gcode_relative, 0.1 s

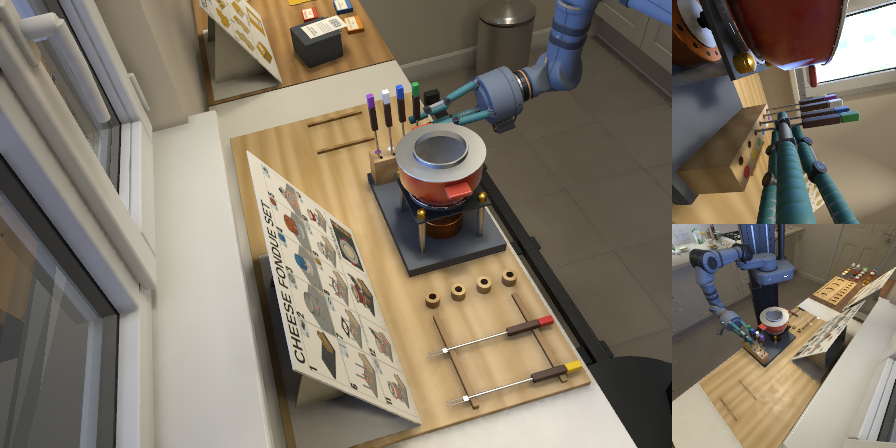R 559 -285 949, 90 40 -16, -8 51 85, 23. Base. Camera 487 617 1662, 20 -65 -73, -98 -16 -13

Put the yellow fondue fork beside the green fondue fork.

G91 G1 X-6.2 Y-3.3 Z0.9
